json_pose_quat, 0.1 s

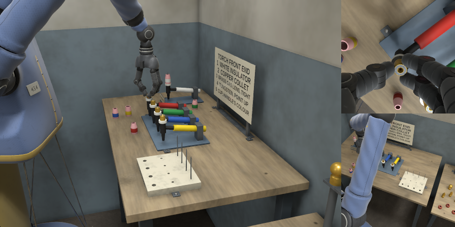R 553 216 138, -1 0 -100, 92 -38 0, 7, tips 0 -16 177, 15 14 178, -15 13 177. Base. Camera 731 -1221 611, -5 93 -37, 100 4 -2
{"arm": {"position": [0.553, 0.216, 0.138], "rotation": [0.001, -0.832, -0.555, 0.003], "gripper": 0.007, "thumb": [0.000, -0.016, 0.177], "index": [0.015, 0.014, 0.178], "middle": [-0.015, 0.013, 0.177]}, "base": [0.000, 0.000, 0.000]}

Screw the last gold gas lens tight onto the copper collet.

{"arm": {"position": [0.554, 0.218, 0.138], "rotation": [-0.001, -0.935, -0.353, 0.002], "gripper": 0.000, "thumb": [0.000, -0.001, 0.170], "index": [0.015, 0.003, 0.173], "middle": [-0.015, 0.006, 0.173]}}
